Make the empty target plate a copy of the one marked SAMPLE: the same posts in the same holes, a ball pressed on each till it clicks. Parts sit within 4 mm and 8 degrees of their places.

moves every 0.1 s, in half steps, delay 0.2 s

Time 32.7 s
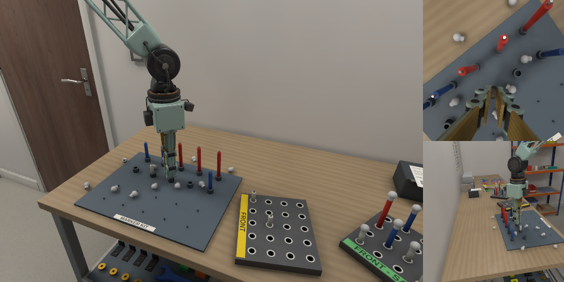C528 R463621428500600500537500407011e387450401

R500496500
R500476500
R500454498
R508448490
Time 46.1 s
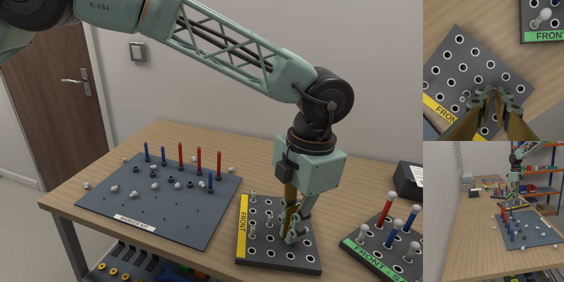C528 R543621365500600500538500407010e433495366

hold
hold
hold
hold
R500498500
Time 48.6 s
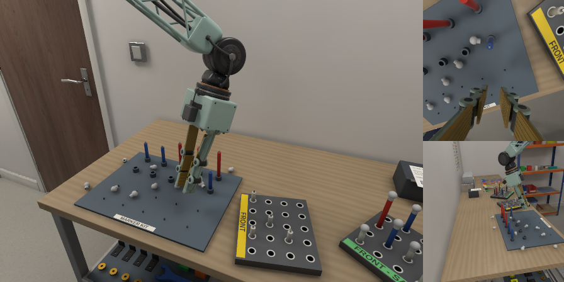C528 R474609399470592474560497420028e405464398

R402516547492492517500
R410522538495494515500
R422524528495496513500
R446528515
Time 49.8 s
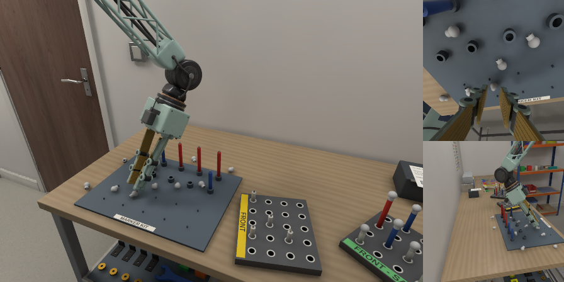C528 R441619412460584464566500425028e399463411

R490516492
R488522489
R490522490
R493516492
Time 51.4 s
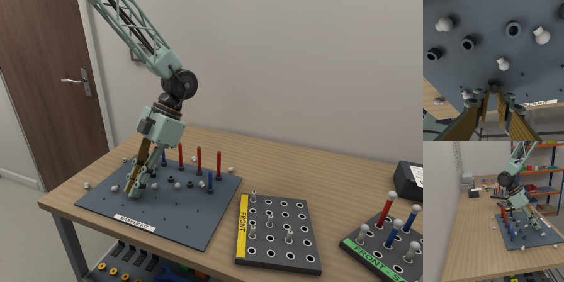C528 R438625409459584464566500425016e401465411

R561462491531490480500
R584470487538490473500
R604474483544488468500
R615478480544486466500
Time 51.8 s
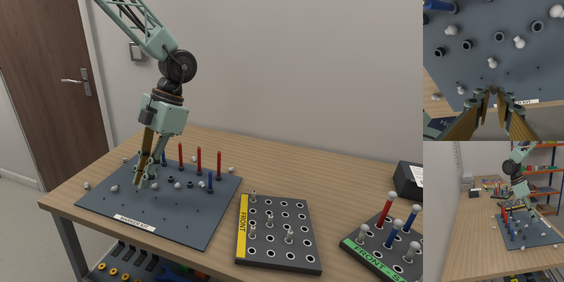C528 R451615408473594480571506430016e393454399

R619482480542488466500
R608486484542488466500
R595488486542488466500
R585488485540490468500
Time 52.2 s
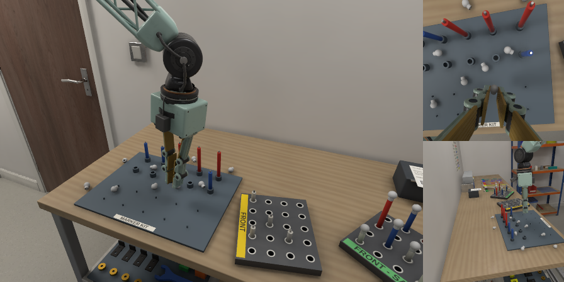C528 R473611404491600504579510439016e391450387

R583490485537492471500
R591490485535492471500
R599490484537490471500
R602492483539490471500
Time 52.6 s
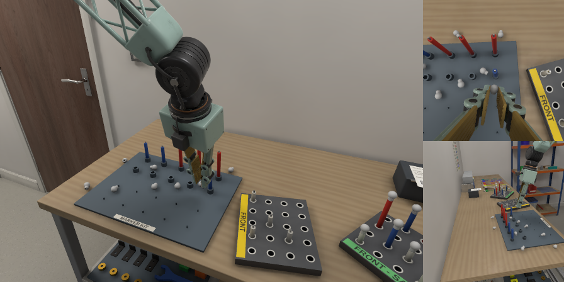C528 R494608401512593534586508450016e395452370

R599498484541490472500
R591504487539492471500
R581512487534494475500
R559520490523498480500
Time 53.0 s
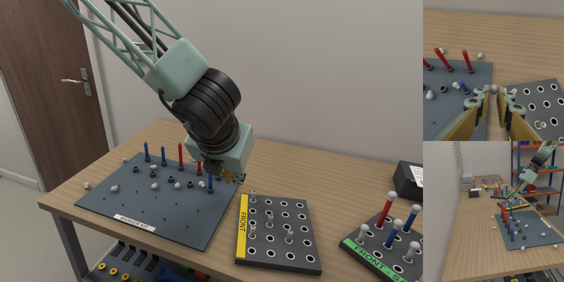C528 R515607397522579557591504459016e407463357

R536528493513500488500
R516524499
R506518501
R500508502
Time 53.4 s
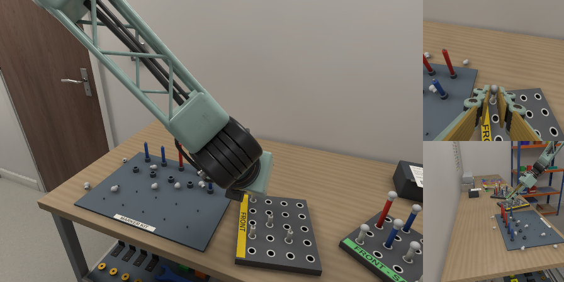C528 R524612396527570566592501461016e415472352

hold
hold
hold
R500504500
R502506502
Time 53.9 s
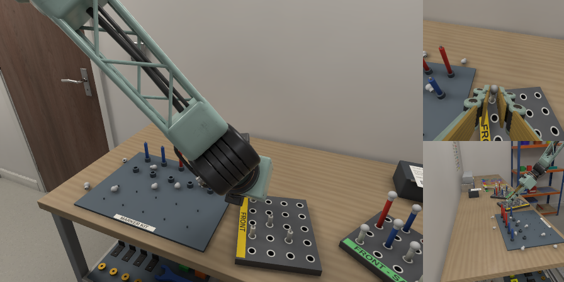C528 R524613396528570566592500461016e416473352

R502510502
R500510502
R500510500
R500510500
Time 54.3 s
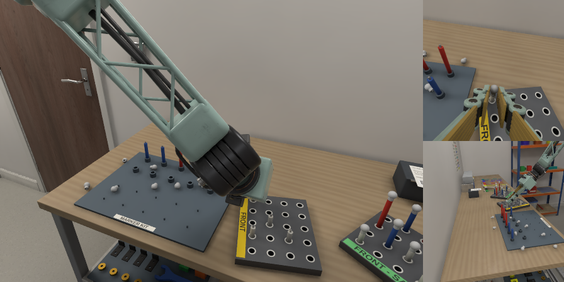C528 R525614396528570566592500461016e416474352

R500512500
R500512500
R500512500
hold
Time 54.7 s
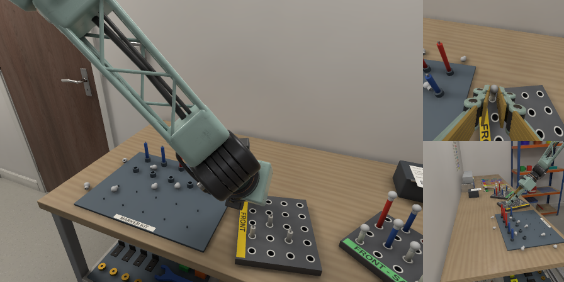C528 R525616396528569566592500461016e417475351

hold
R500500500500500500500
hold
hold
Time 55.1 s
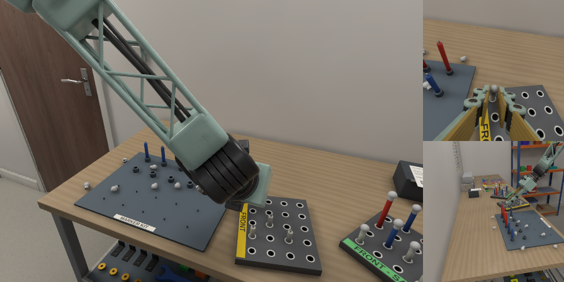C528 R525617396529569567592500461016e417475351

hold
R500500500
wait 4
R500500500500500500512
hold
hold
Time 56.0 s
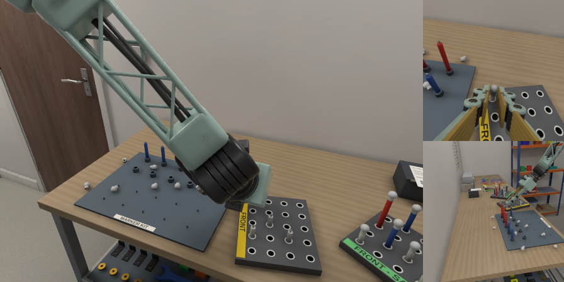C528 R525617396529569567592500461016e417475351

hold
hold
hold
R498488498498500502500
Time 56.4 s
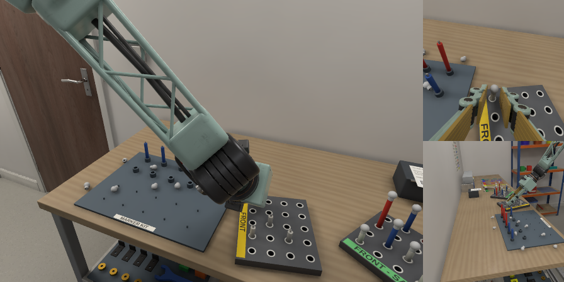C528 R525617396529569567592500461028e417475351

R496468491496500501500
R494452501489496502500
R492450519477492503500
R494458548467488503500
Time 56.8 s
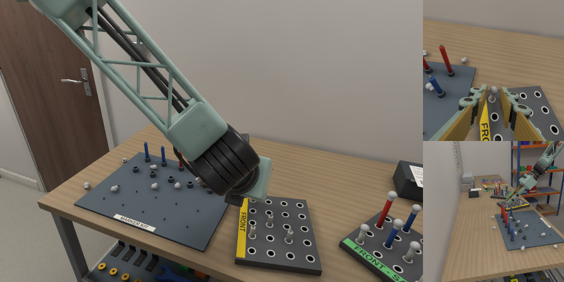C528 R524612395528571565592499461028e416473351

R496472569458484503500
R500490586452484504500
R503500603453484502500
R499504610454484503500
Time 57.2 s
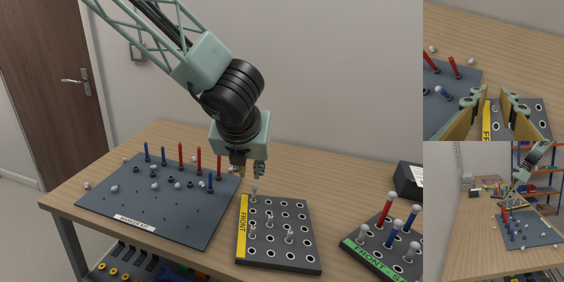C528 R523605409519587545596492473028e409464370

R494512607453484502500
R484514603451484502500
R473512597449484501500
R464514593449484501500
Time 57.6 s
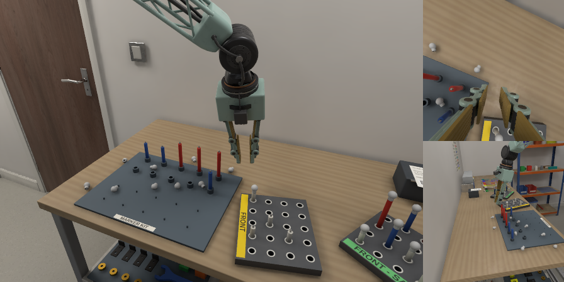C528 R521606429514597519599489487028e409466388

R451514588447482501500
R438516581445482500500
R423516575444482502500
R412514567446482503500
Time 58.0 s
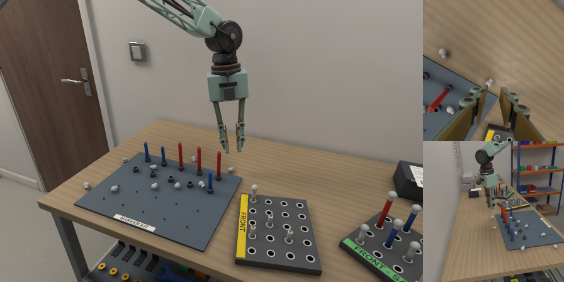C528 R510609450512597480599489507028e405473422

R403516561451484502500
R398518556456486503500
R408526546465488503500
R427532534471492502500
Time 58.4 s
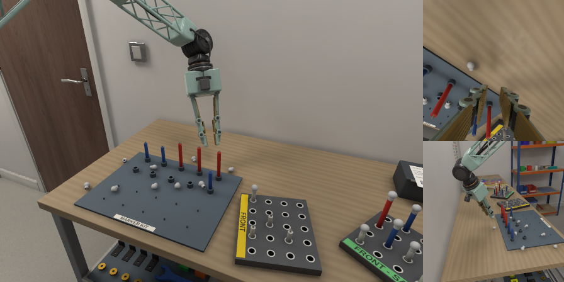C528 R493612462515587453598494521028e398478440

R452534514483496504500
R475534503493500505500
R491526492
R497516493
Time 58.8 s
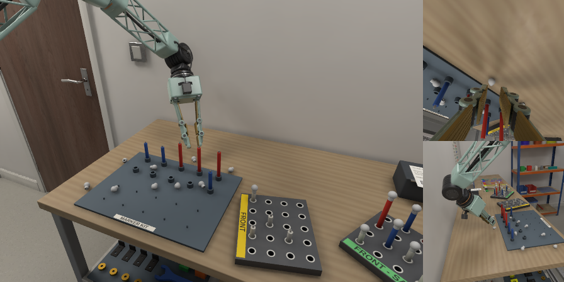C528 R479618468518578440596499528028e392483455

hold
R500502500
R500502500500500500500
hold
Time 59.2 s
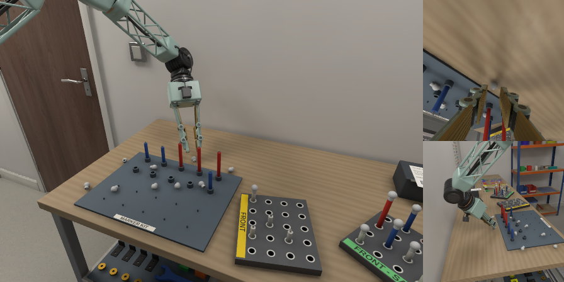C528 R478621467517578440596500527028e393485456

R500502498
R501508494
R503516486
R506520483
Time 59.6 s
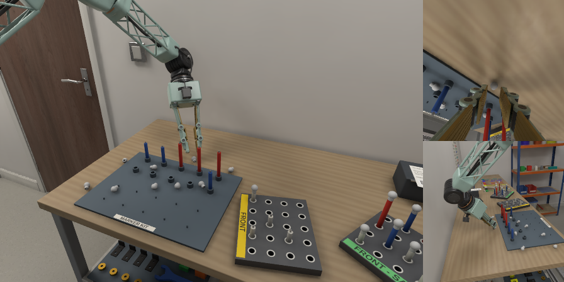C528 R479622466517578439596500527028e393485456

R505520485
R503516488
R502512490
R501506494
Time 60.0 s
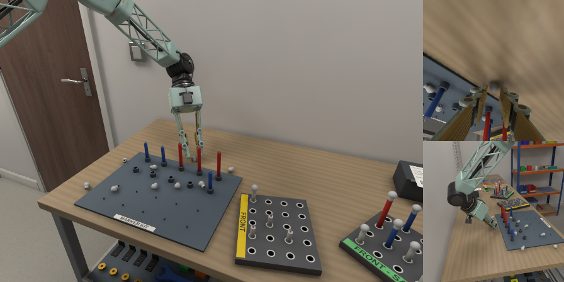C528 R480626463517578439596500527028e395486455

R500504498500498500472
hold
hold
hold
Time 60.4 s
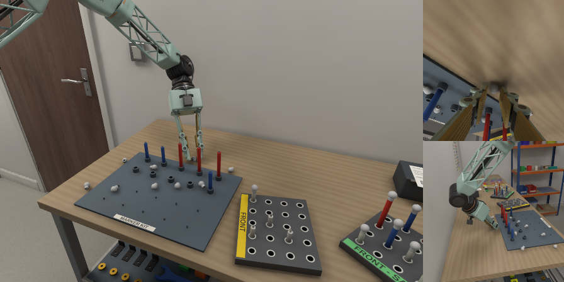C528 R480627462518578439596500528027e396486455

hold
hold
R500494498
R502470498502500500500
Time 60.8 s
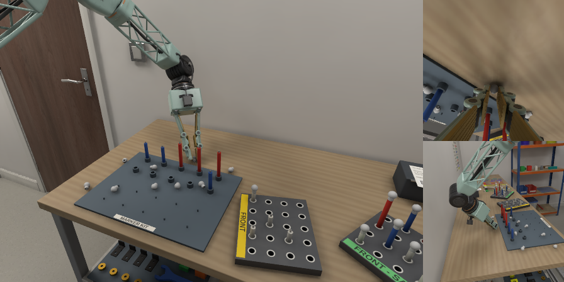C528 R480627462518578439596500528016e396486455

R511444494506500501500
R535432481519500506500
R561438464532500513500
R583454448539498517500
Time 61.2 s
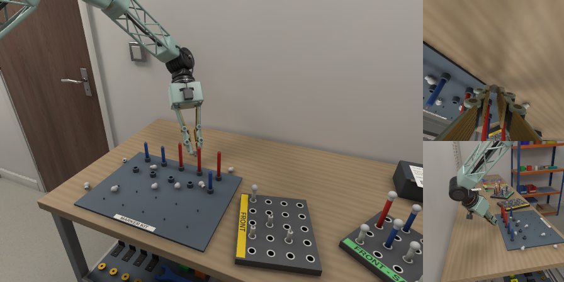C528 R482619461518580442596500529016e394482452

R598468441544498514500
R608482435543498511500
R606488433541498511500
R599494427543496511500
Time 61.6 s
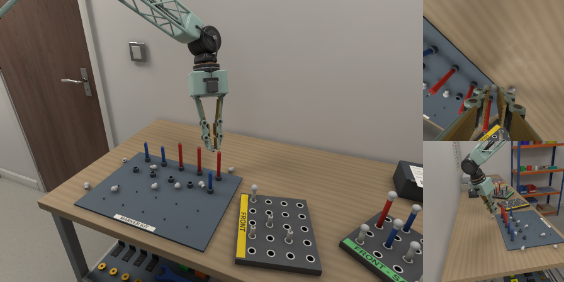C528 R500610450508594466596503529016e401474431

R590494421545496512500
R578494414547498510500
R569496408547498512500
R554494399548498512500
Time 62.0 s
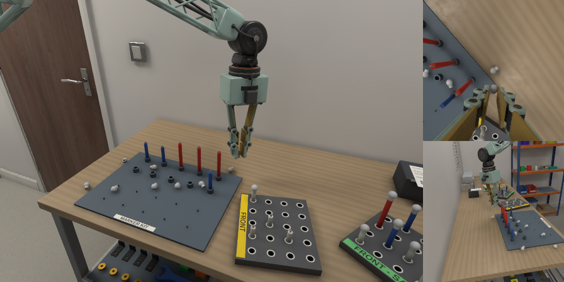C528 R522608432496600499594504533016e419481403

R545496393548498512500
R533494384546498514500
R524494380544498514500
R516500377540498513500
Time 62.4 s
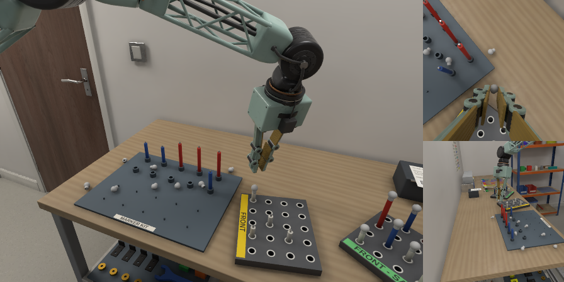C528 R532606409487594531593502536016e431492376

R510502375536498512500
R508510387530500513500
R506518405525500509500
R506528434517498508500
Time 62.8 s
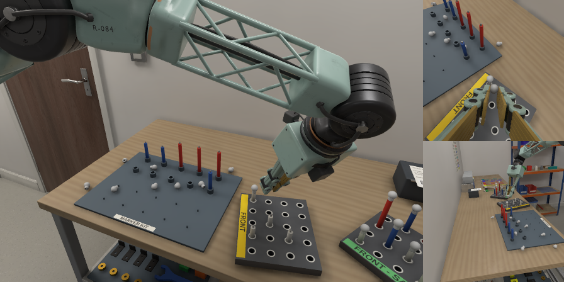C528 R535605383479582553593500537016e439508351

R502532460
R501530484
R499522496
R500512500
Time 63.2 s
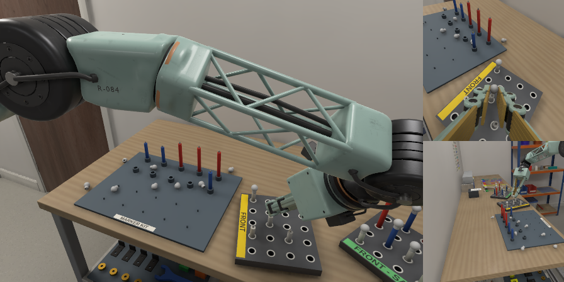C528 R536611372476577559593500537016e443520342

hold
hold
R500502500
R500504500
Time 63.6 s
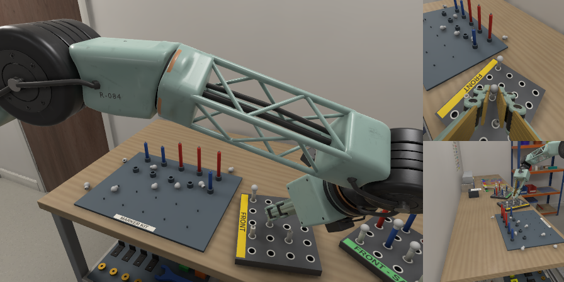C528 R536613372476577559593500537016e443521342

R500508502
R500510502
R500510500
R500510500
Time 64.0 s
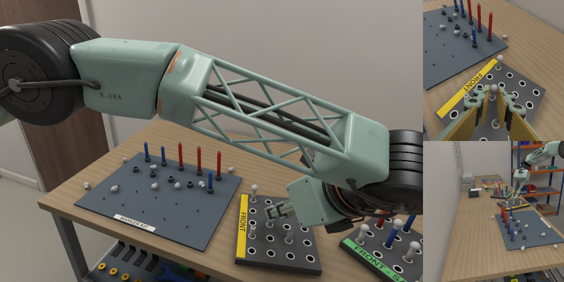C528 R536614373476577559593500537016e443521342

R500512500
R500512500
R500512500
R500512500
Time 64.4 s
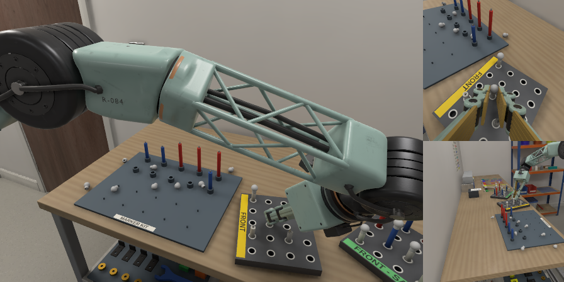C528 R536616373476577559593500537016e444522342

R500512500
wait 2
R500502500500500500500
hold
R500502500
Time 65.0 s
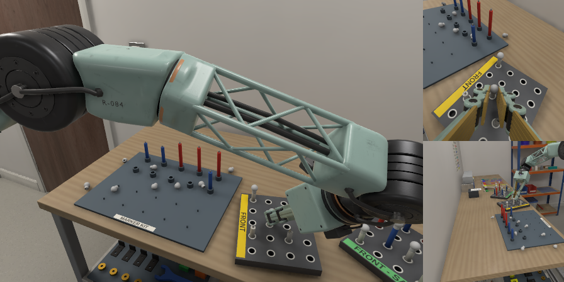C528 R536616372476577560593500537016e444523342

hold
R500500500
hold
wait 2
R500500500500500500512
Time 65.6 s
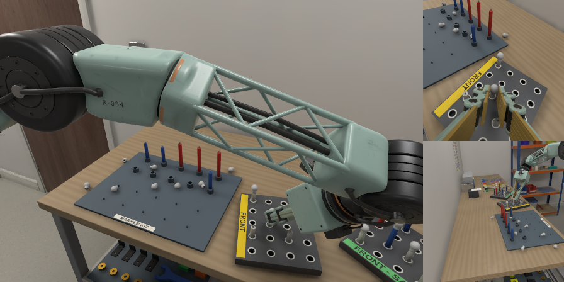C528 R536616372476577560593500537016e444523342

hold
hold
hold
R500496498
R499476494498502502500
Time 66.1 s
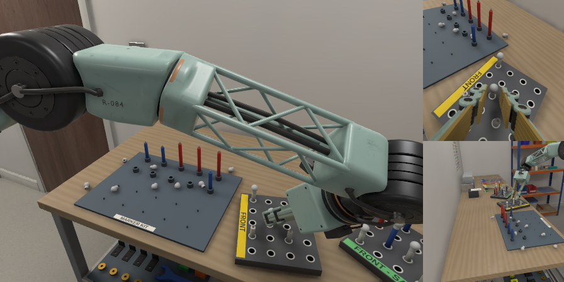C528 R536616372476577560593500537028e444522342

R494456491499508504500
R478448495499522512500
R463454500500534520500
R454464506500542527500
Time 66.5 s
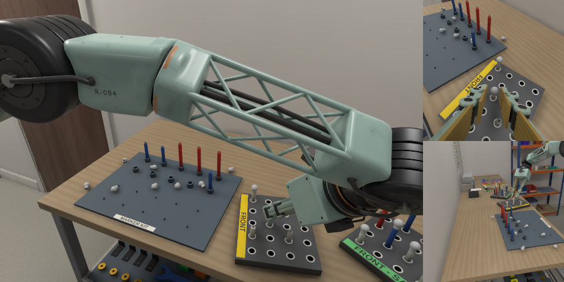C528 R535610371477576560594503533028e442519341

R449478510500546531500
R444488515501546533500
R439490518501546533500
R433494518499544535500
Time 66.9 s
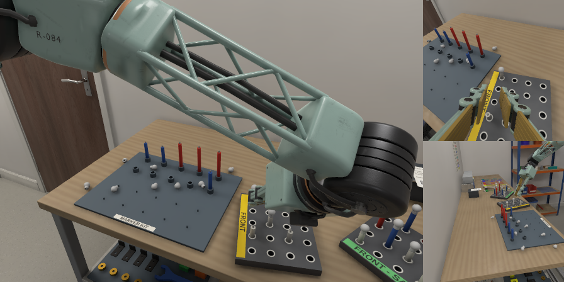C528 R523603374484571569596526496028e431497339

R426498521499544535500
R428502521499542535500
R430504520498542536500
R436506521498542538500
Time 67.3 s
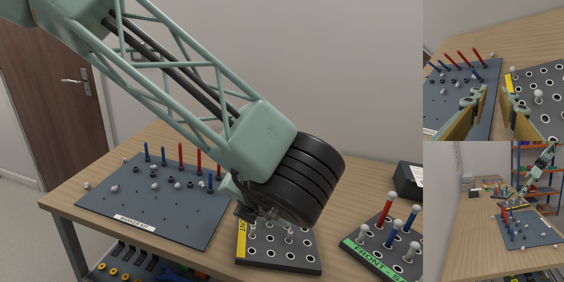C528 R507603378492567574580549464028e419480338

R439504520500540539500
R441504518500540539500
R443504518500540539500
R441504520498540536500
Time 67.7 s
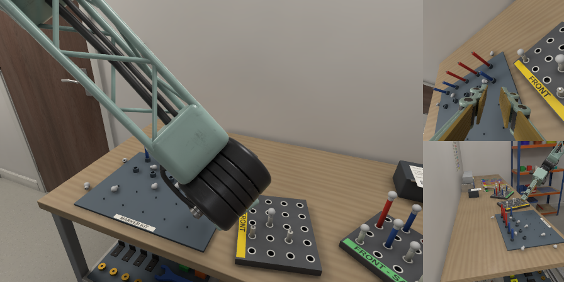C528 R494604383499565576547568443028e410469339

R441504518498540536500
R441504518500540539500
R445504517500540539500
R445504519500538539500
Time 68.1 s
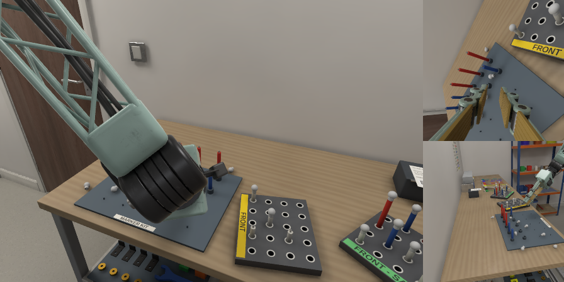C528 R481605387506565576506575435028e402460341

R443504518500538539500
R443506517498540538500
R443504517498540538500
R445504519498540538500
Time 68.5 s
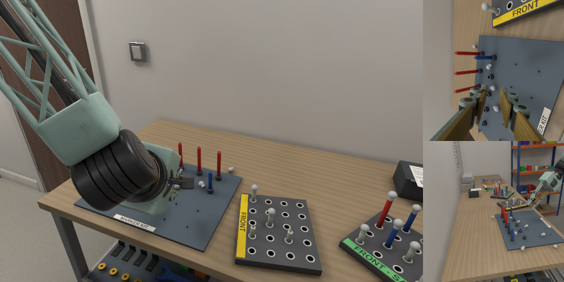C528 R470606390510566574468573439028e396455343

R445504519498540538500
R443504518498540538500
R443504517498540538500
R436506521498540538500
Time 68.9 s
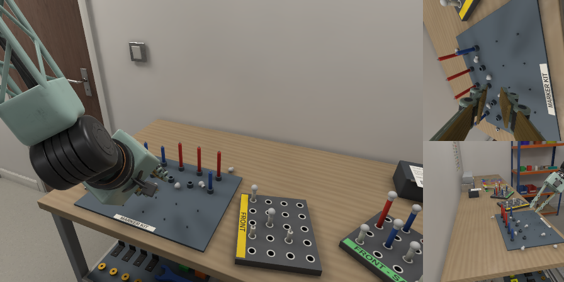C528 R457607395515570570432558456028e387447348

R431506524496540536500
R428508523496540536500
R428510523496542538500
R431512524494542538500
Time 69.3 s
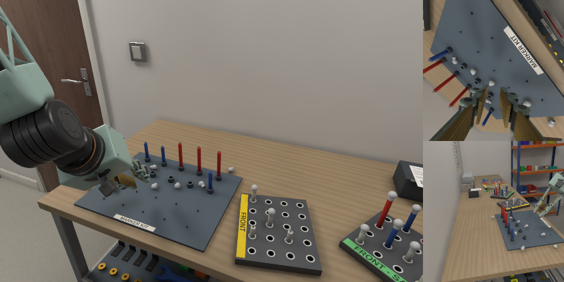C528 R441609400517576563406532486028e375439355

R433514527494540536500
R437518527495536532500
R441524528495530525500
R456528525497516516500
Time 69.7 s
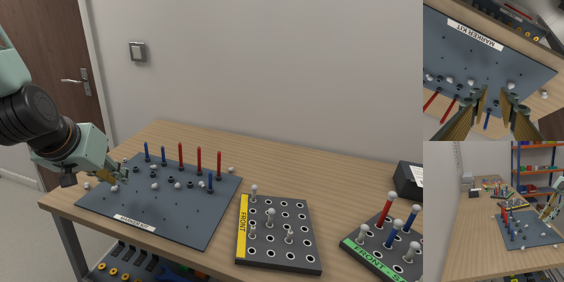C528 R426612405516582555402507518028e368434362

R473528521498504508500
R491524512
R496516507
R500508502
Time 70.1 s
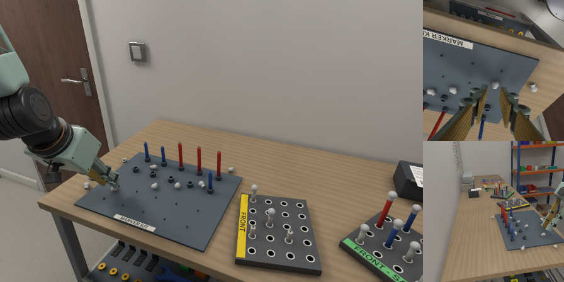C528 R420618410514584552403500526028e369435366

hold
hold
hold
R503508507
